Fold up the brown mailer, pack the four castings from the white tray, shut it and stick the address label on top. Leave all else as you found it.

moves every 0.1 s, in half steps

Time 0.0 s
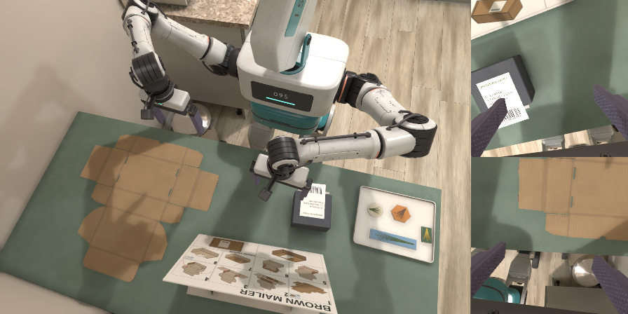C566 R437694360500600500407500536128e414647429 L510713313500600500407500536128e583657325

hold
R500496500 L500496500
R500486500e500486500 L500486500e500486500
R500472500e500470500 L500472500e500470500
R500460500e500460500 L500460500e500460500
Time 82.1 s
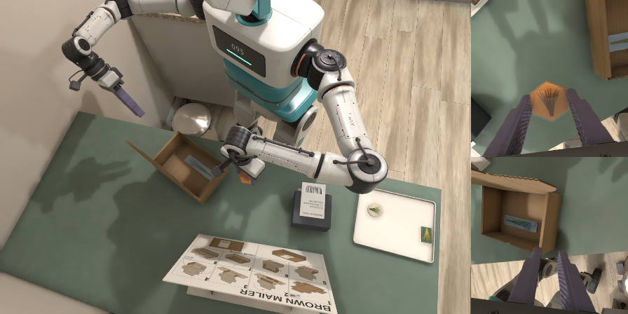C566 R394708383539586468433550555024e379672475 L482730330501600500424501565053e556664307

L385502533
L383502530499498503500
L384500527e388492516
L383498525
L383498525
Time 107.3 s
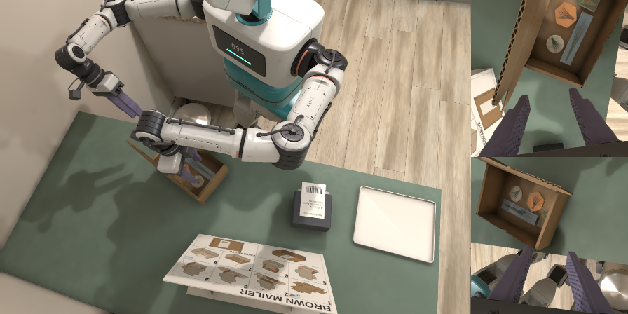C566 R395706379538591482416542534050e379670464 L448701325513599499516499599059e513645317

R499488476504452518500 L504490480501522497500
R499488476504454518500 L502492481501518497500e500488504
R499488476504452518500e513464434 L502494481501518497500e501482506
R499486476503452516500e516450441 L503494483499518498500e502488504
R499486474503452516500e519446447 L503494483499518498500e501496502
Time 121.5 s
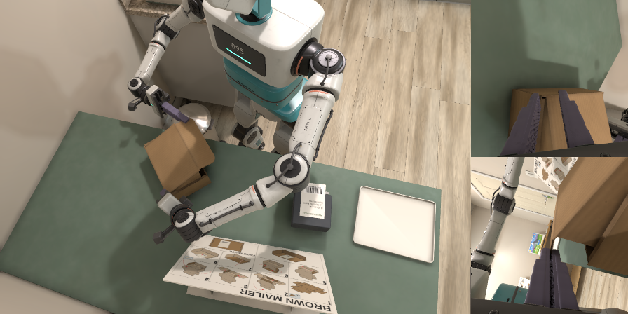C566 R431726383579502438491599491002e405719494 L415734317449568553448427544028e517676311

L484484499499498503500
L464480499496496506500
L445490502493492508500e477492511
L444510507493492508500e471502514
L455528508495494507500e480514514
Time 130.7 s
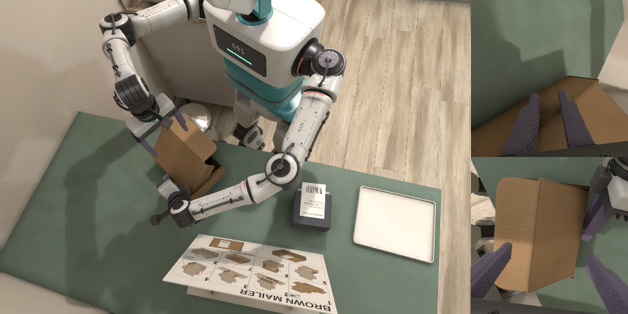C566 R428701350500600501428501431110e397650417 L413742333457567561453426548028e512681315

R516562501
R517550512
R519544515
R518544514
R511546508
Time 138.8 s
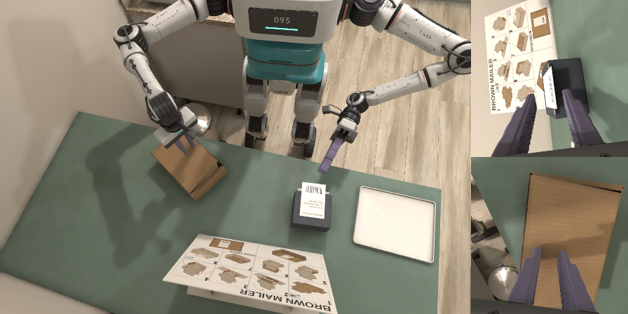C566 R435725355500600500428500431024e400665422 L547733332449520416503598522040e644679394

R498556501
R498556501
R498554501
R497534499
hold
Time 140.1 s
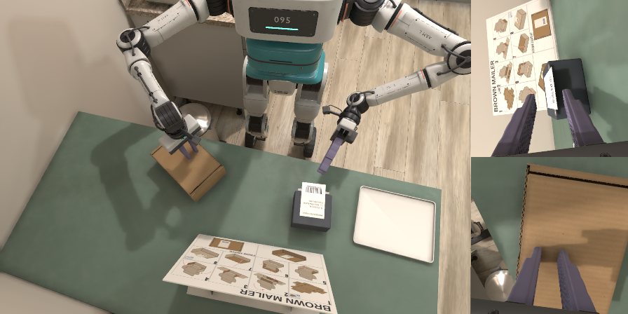C566 R435737356500600500428500431025e400670422 L546733332448519417503598520040e644679394

R496490495 L493504486
R492466493e500478496 L488506475
R491446491 L483506470500502500500
R489442492 L487504473
R471456496 L488504479
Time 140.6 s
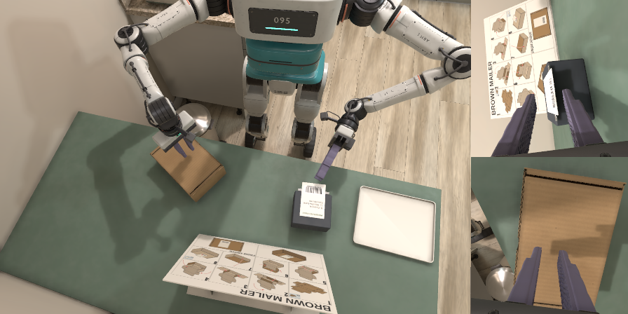C566 R432727354500600500428500431024e400665422 L543735326447519417504598520040e641680391

R452472501 L490504485
R442480504 L491504486
R440482504 L492504488
R440482504 L492504488
R440482504 L492504488
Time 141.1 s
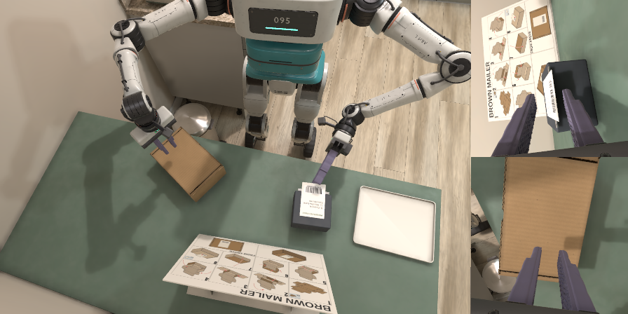C566 R417721355500600500428500431024e397664427 L541736322447519417504598520040e638681388

R446484504 L493502490
R453486505 L494502492
R472492502 L497502493
hold
hold
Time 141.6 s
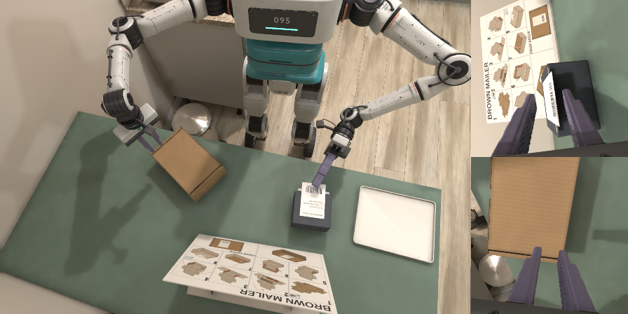C566 R407718356500600500428500431024e396663429 L540736320447519417504598520040e637681386

hold
hold
R500500500
R497500499 L501500502
hold
L501500502
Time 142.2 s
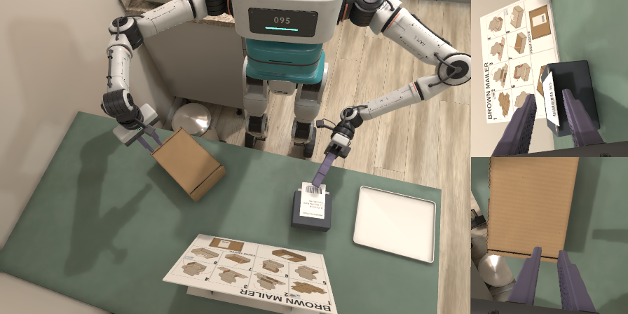C566 R407718356500600500428500431024e396663429 L540736320447519417504598520040e637681387

hold
hold
L500500500500500500460
hold
hold
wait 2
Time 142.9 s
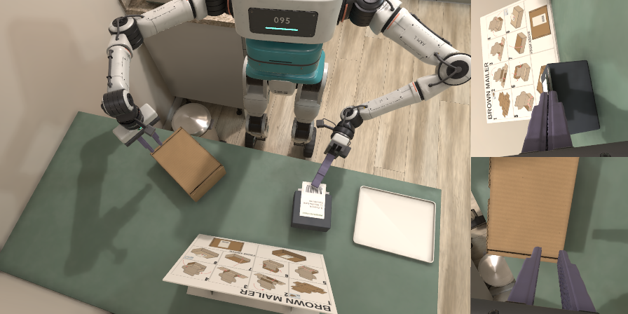C566 R407718356500600500428500431024e396663429 L540736320447519417504598520000e637681387

hold
L503496501
L507480510
L513462523e525474519
L515450531
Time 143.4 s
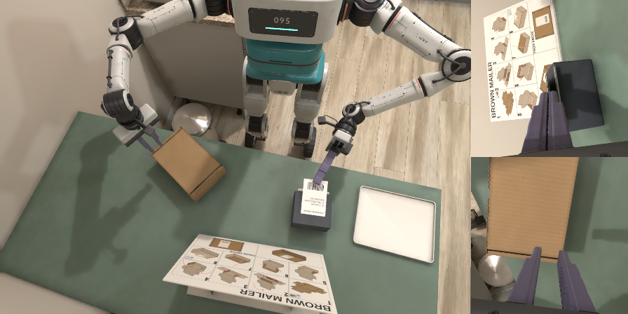C566 R407718356500600500428500431024e396663429 L541732323447519417504598520000e640679389

L508448530500502500500
L475446527500506500500
L443446525500510500500
L420452523500514500500e468486460
L408460522498514501500e451488444
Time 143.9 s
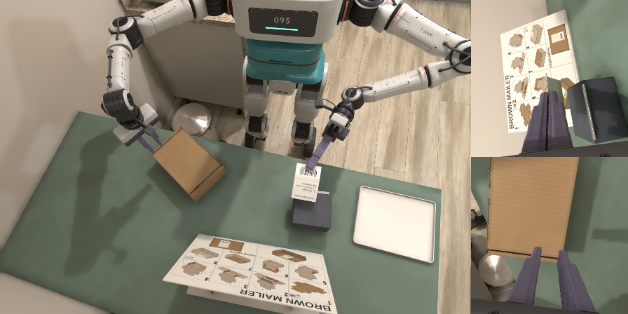C566 R407718356500600500428500431024e396663429 L532717330442520421505598520000e640674388

L402472523498516501500e440494440
Re501494502 L399484522500516500500e435498443
L399492522500516500500e427500444
L398498523501516502500e420506450
L398504523500516500500e421508456
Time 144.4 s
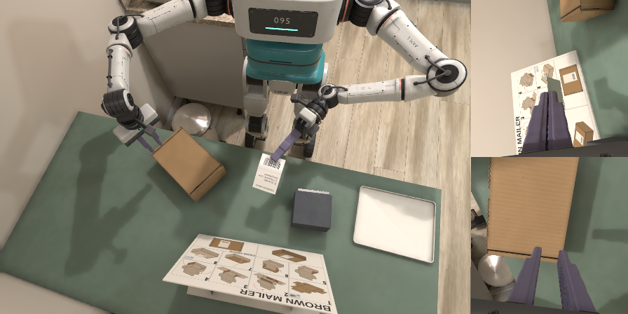C566 R407718356500600500428500431024e396662429 L504713337431519431508598519000e620673372

L399504524500518500500e418508464
L401504525500518500500e419506470
L400504524500516500500e421504474
L400504524500516500500e419504479
L399504524500518500500
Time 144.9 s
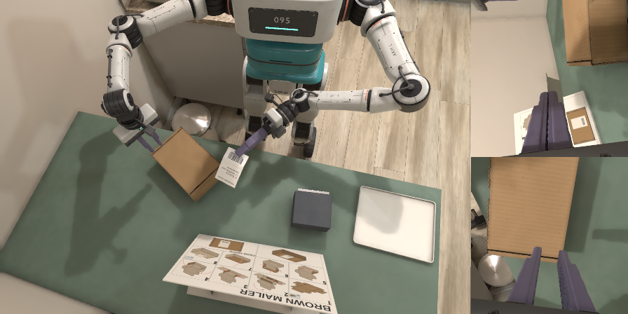C566 R407718356500600500428500431024e396662429 L475714343420519442511598517000e597675364

L400504524500518500500
L401504525502516499500e420502494
L401506525500516500500e421502498
L400504524500516500500e424506503
L401506525500518500500e424506508
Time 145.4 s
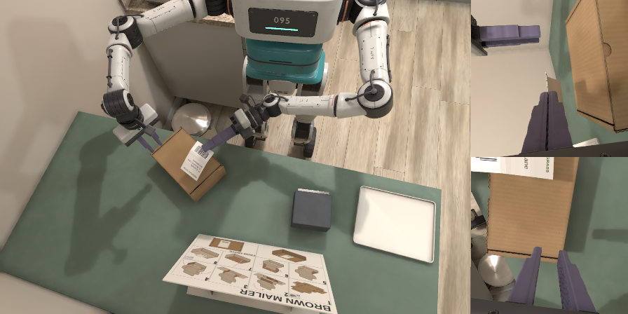C566 R407718356500600500428500431024e396662429 L447716350412519456513598516000e575677363

L411508527500516500500e430508511
L451522532500510500500e460520510
L493530532500506500500e494526505
L509522518e505518502
Le504506500
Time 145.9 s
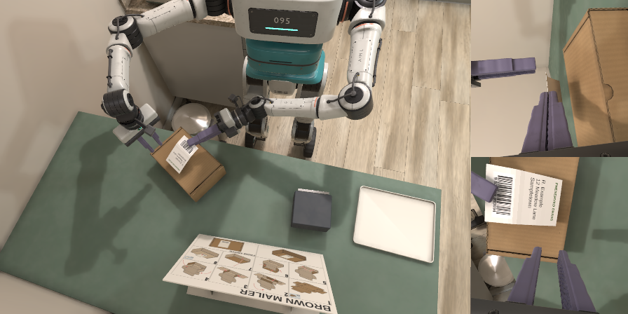C566 R407718356500600500428500431024e396662429 L436720357409519463514598514000e566682365

hold
L500500500
R504500498 L500502500
R515506486 L502514499
R528512471 L504526498
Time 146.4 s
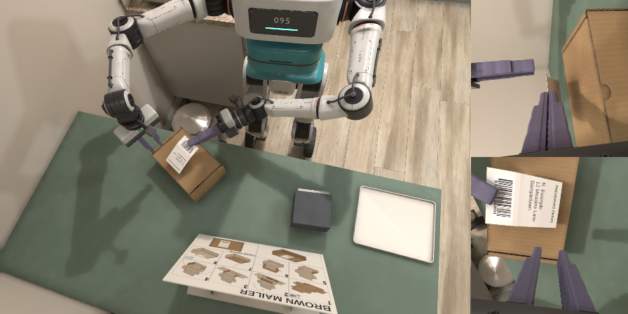C566 R409719354500600500428500431024e397662428 L436722358409519464514598514000e566683365

R533518467 L503532496
R530522470 L501532497
R526526472 L499530503
R525528473 L501528502
R524532475 L500526500
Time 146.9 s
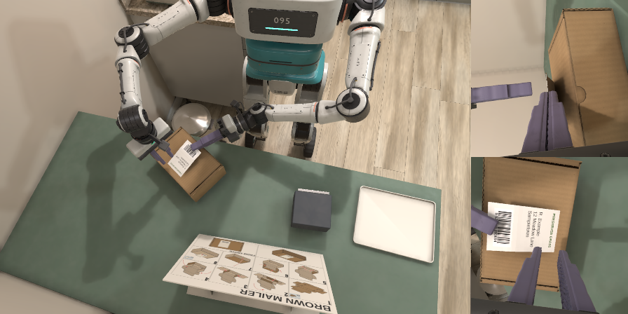C566 R417725346500600500428500431024e402665419 L436730357409519464514598514000e566690367

R523538478 L499520498
R516544483 L500510500
R510546489e505510493
R505540496e503508496
R501526497 L500500500
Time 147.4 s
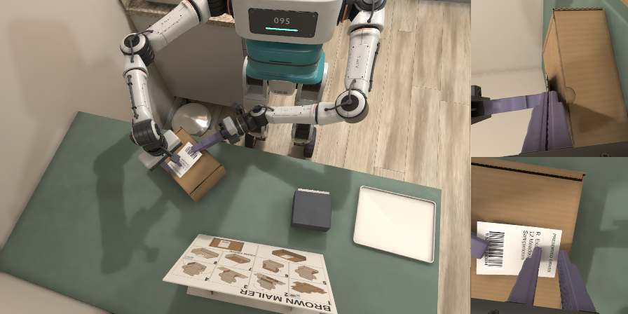C566 R421736342500600500428500431024e405668415 L436733357409519464514598514000e566693368

R500514500
hold
R500512500
hold
L500500500502500499513
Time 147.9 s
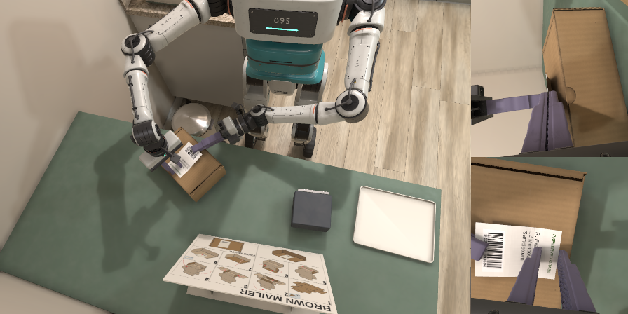C566 R421737342500600500428500431024e405669415 L436733357409519463514598514000e566693368

hold
hold
hold
hold
hold
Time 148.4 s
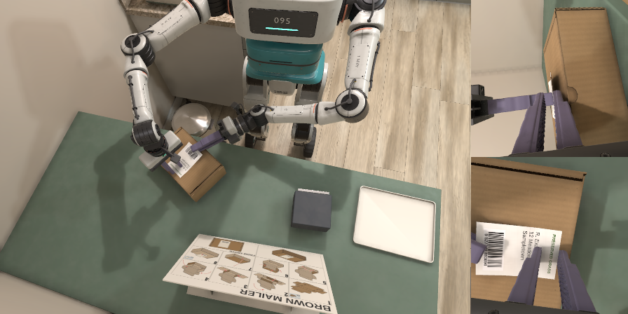C566 R421737342500600500428500431024e405669415 L436732357409519463514598515013e566692368

L502504504
L516502515
L533500526
L544498523e534490492
R500510500 L553494512e544484490
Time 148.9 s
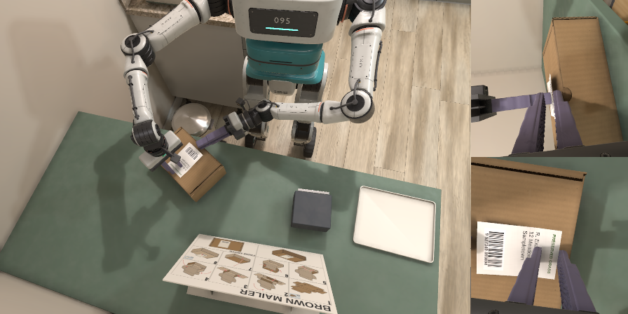C566 R421737342500600500428500431024e405669415 L443732362409519464514598515013e571692367

R500504500 L566486490e565480488
R500494500 L580480468e586474490
R504476503 L586474452e595468494
R512464512 L582470445e594470501
R533474531 L578470440e590470508
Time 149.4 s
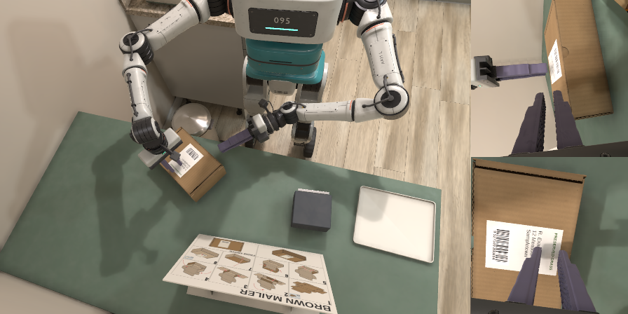C566 R422732343500600500428500431024e404667416 L464726353409519463515598515013e594684365

R548492548 L573470436
R547512546 L560476445
R537526535 L544484461
R518534520 L523492478
R503532507
